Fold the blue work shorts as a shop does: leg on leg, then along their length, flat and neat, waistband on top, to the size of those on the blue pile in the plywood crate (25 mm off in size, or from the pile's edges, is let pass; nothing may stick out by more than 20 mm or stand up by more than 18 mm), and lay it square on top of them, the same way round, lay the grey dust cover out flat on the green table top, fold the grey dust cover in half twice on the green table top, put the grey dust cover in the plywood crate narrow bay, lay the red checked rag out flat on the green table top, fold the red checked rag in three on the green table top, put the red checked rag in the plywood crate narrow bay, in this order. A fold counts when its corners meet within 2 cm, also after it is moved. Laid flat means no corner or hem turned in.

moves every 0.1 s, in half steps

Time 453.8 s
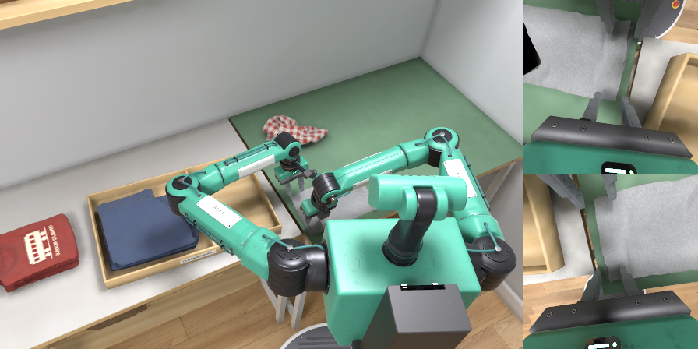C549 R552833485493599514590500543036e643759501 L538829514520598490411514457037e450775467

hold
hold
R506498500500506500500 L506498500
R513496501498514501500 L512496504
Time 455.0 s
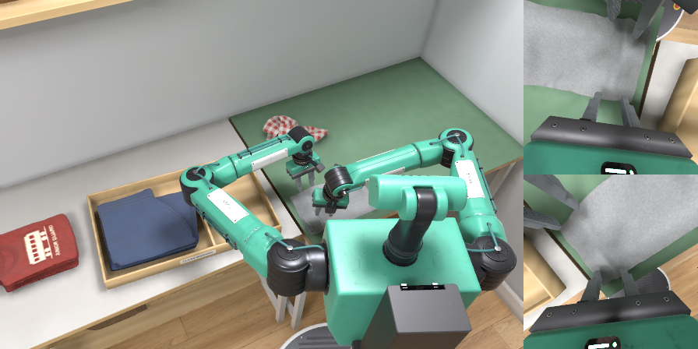C549 R562829490493599514599508493036e655760501 L547829519516598489410509457037e460775476

R527494508496538506500 L528496510499500503500
R527494508497536503500 L527496513499500503500
R529496507497536503500 L527498513499500503500
R529496507496538506500 L526498511499500503500
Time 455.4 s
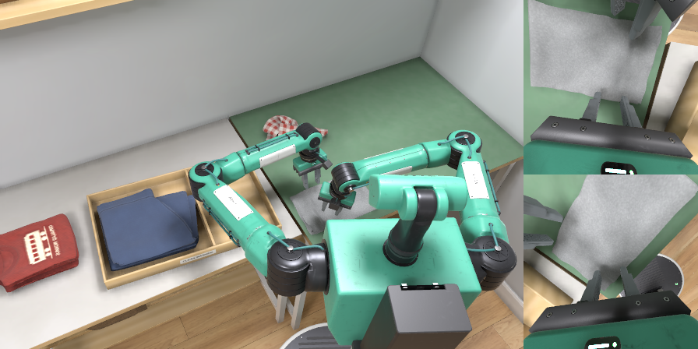C549 R568828492494599513594510467036e661761500 L553828522514598487410507457037e466775480

R527496508496538506500 L526498511500500504500
R527498508498538505500 L526496511500500504500
R527500508498538505500 L526498511499500503500
R527500508498536505500 L526498511
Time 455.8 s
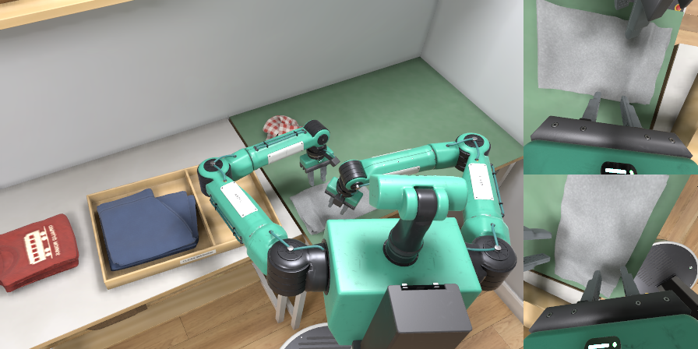C549 R573828494494599513580513442036e668763499 L558828524512598486410505457037e472775484

R527498508498536505500 L526498511e531496517
R527498508499538507500 L526498511499500503500e531492517
R528498510499538507500 L526498511
R528498510498538505500 L528498510
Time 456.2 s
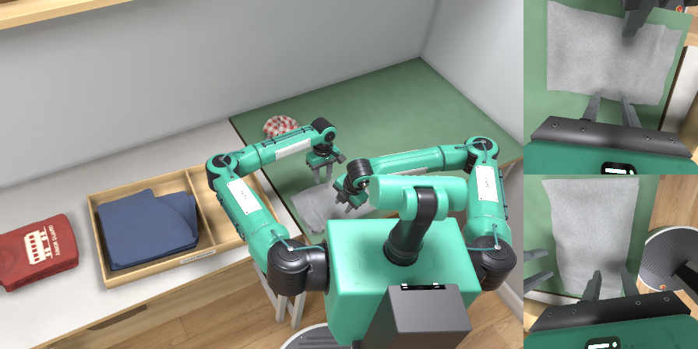C549 R579828496493599513561515422036e674765497 L563828527510598485410503457037e478774487

R527498508498538505500e527500491 L526498511501500502500
R527500508500538506500 L526498511
R525498509500536506500 L525498509499500503500
R526498511498538505500 L525498509
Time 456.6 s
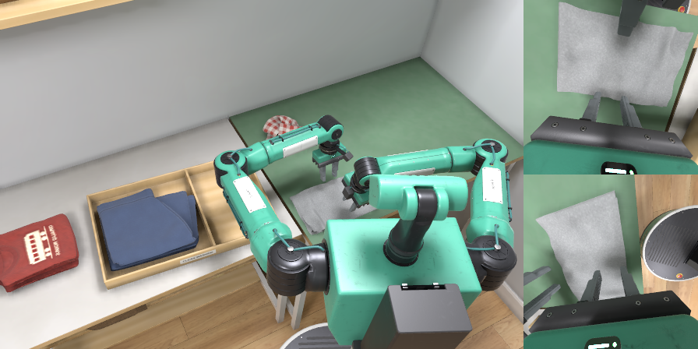C549 R584828498492599515537516409036e680765495 L569828530509598485410502457037e484774490

R526498511498538505500 L528498510
R526500511499538507500 L526498511501500502500
R526498511499538507500 L528498510
R526498511498536505500 L525498509
